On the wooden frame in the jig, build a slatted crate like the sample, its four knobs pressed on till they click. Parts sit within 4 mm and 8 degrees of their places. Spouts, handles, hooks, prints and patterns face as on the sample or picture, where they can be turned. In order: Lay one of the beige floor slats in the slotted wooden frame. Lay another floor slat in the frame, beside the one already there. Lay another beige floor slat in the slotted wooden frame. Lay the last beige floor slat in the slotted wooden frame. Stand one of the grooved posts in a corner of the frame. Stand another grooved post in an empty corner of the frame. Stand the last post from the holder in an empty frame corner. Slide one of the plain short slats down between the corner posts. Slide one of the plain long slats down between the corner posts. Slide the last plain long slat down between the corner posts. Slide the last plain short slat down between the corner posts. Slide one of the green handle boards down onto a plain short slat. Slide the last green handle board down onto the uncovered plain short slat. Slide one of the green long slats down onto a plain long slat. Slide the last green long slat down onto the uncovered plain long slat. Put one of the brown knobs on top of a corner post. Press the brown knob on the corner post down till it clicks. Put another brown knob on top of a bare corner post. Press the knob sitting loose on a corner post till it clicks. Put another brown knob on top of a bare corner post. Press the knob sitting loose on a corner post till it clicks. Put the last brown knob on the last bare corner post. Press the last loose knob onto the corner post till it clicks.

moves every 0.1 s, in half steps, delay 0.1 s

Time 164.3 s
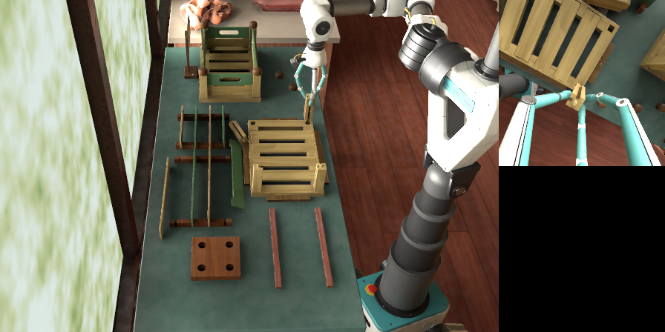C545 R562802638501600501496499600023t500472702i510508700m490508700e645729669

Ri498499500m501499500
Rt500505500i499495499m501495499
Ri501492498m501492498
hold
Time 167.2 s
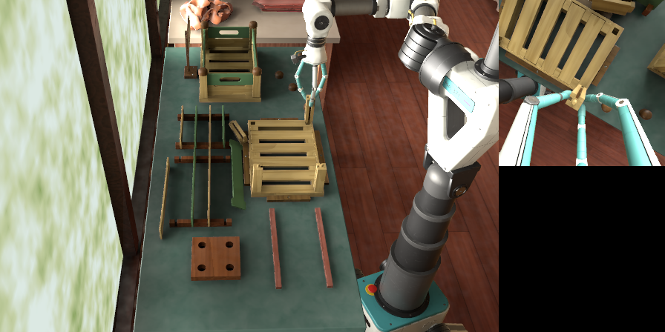C545 R563803637500599489496511599021t500471703i509505699m490505699e649730668

R501504498e503514497
R501506496e501508498
R501508498e498504499
R501510498e500502500
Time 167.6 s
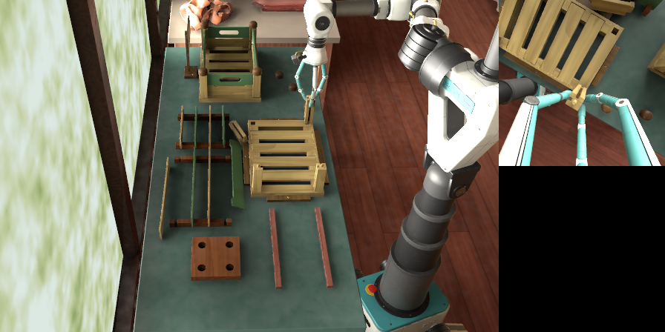C545 R563804637499599489496511599021t500471703i509505699m490505699e650732667

hold
hold
Ri500501500m500501501
Rm500502502
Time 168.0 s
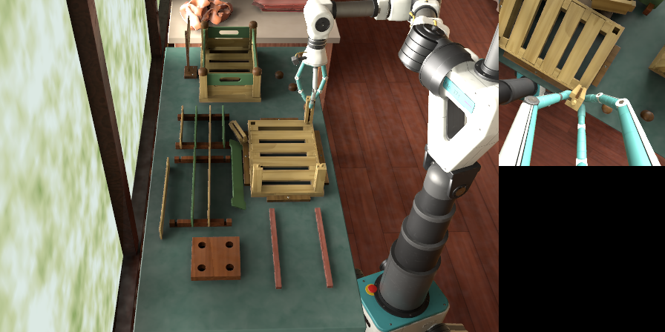C545 R563804637499599488496512599021t500471703i509505699m491504699e650732667

Ri501502501m500502502
Ri501499501m500499501
Rt500493499i501496500m500496499
Rt500494499i501493499m500492497
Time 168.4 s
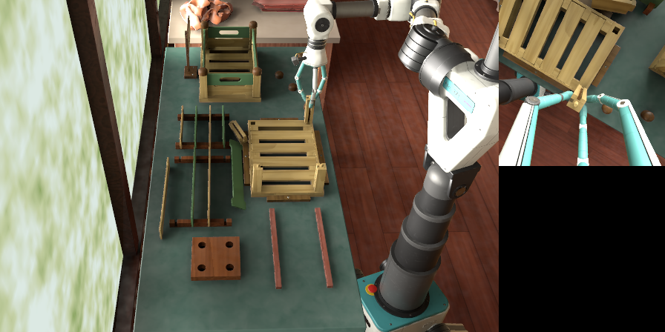C545 R563805637499599488496512599022t500473703i510509700m490509701e650732667

Rt500494499i500491498m499491497
Rt500492500i499493498m499494498
Rt500490501i498497499m500498500
Rt500489501i497502500m501503501
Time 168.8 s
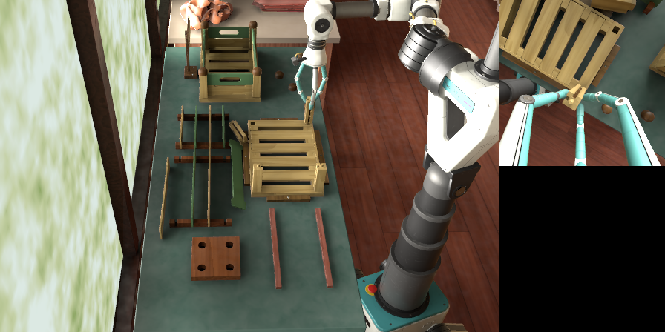C545 R563805638499599489496511599027t500462702i510500698m490500698e650732667

R501498498t500491500i499505501m501505502
Rt500499499i500505501
Rt500503499i501503501
Rt500505499m500501500
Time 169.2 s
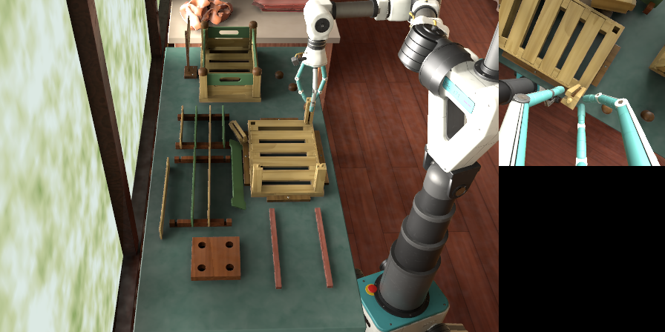C545 R563805638499599489496511599032t500452702i508504699m490505700e650732667

Rt500505498
Rt500504499i501500500
Rt500504499
Rt500503499
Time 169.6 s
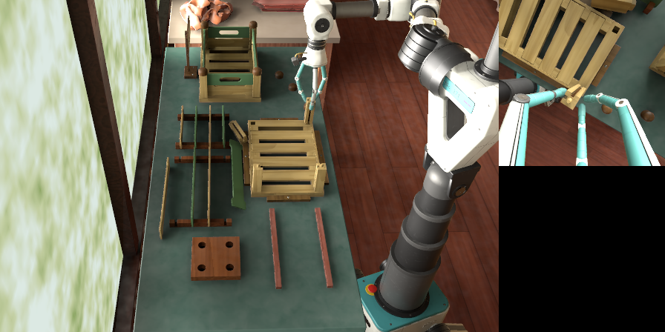C545 R563805638499599489496511599028t500460701i509505700m490505700e650732667

hold
R500498500t500502499
R499496504
R499490504
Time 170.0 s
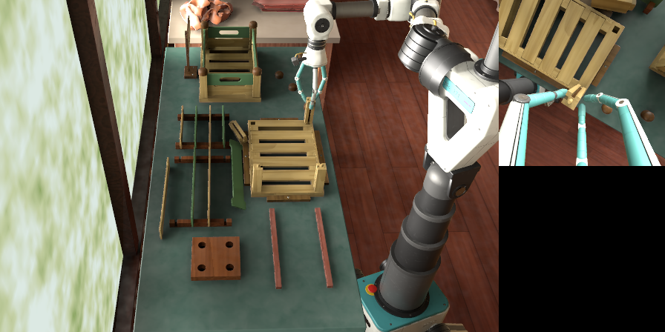C545 R563805638499599489496511599027t500462699i510505700m490505700e650732667

R499482502502500499500t500501500
R501468498509500498500
R499456496513500500500
R500448492515500500500t500500501e479482506
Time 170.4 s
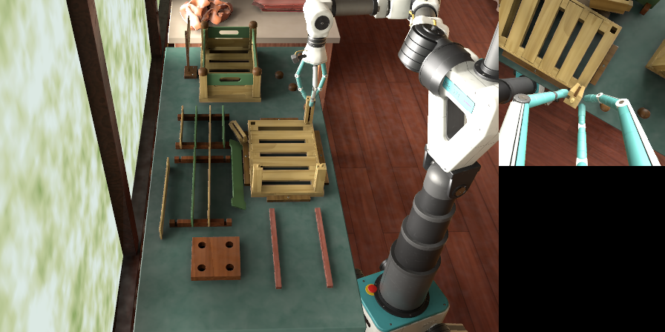C545 R563802639499600491496509600027t500463699i510505700m490505700e650731668

R500450487515500500500t500499501e479488506
R501464490511500499500t500499500
hold
hold
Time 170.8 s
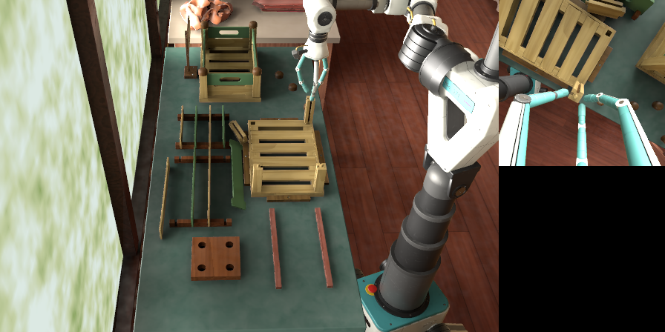C545 R563795638500600499496501600027t500462700i510505700m490505700e647728669

hold
hold
R500494487502500501500t500506500i502502500m498501500
R499492481t500511500
R499492475t500512500i502501500
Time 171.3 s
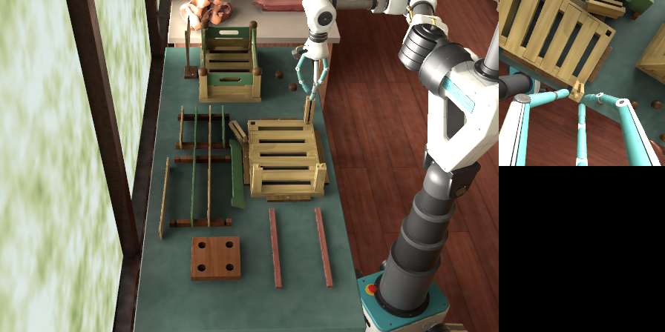C545 R563794637500600499496501600026t500465700i510506700m490506700e646728669

R501494477502500499500t500512500
R501496484t500512500
Rt500503499i499499499m501500499
Rt500503498i494497497m506497497
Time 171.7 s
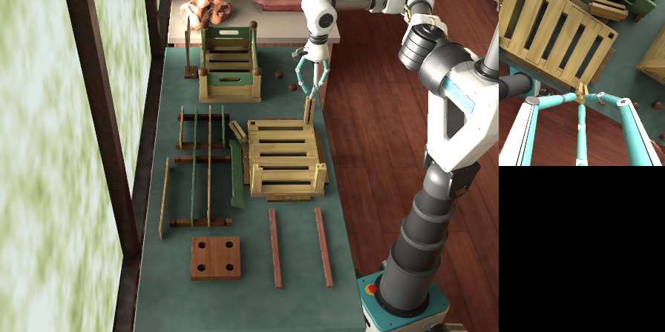C545 R563794634500600500496500600017t500482699i511506699m489506700e644727670

Rt500502500i500501500m499500500
Rt500503501i502501501m498501501
Rt500502501
Rt500499500i500499500m501500500
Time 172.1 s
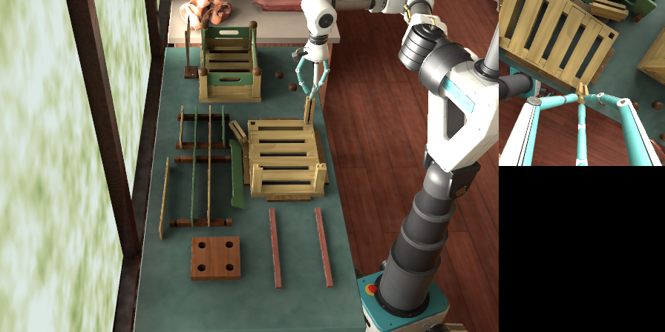C545 R563794634500600500496500600016t500483699i511506699m489506700e644727670

Rt500507497i490494496m511494496
Rt500503500i498499500m503499500
R501500498t500503501i498499501m503498501
R501502498t500501502i500500502m501500502
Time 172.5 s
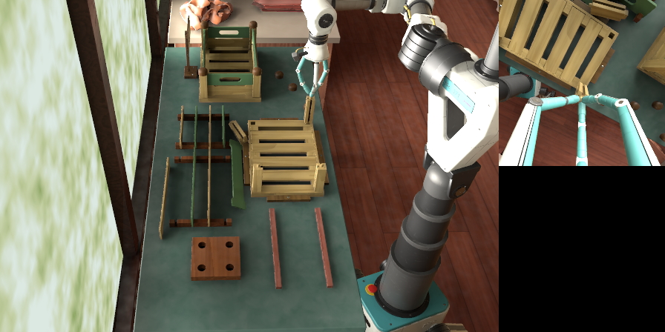C545 R563794634500600500496500600007t500487699i508504699m493504699e644727670

Rt500504501i497499501m503498501
R501502496t500505500i496498500m504498500
Rt500506500i495498500
Rt500506499
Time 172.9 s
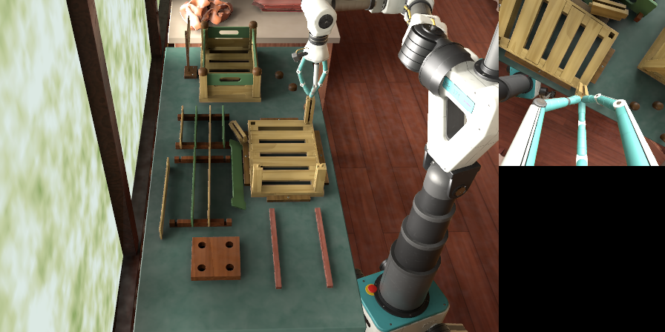C545 R563795634500600500496500600000t500492700i506503700m495503700e644727670

R501498498t500503499i496498498m505497498
Rt500505498i492496497m508495497
Rt500505498
hold
Rm508496497
R501504498
R501508498
R501512498e502508499
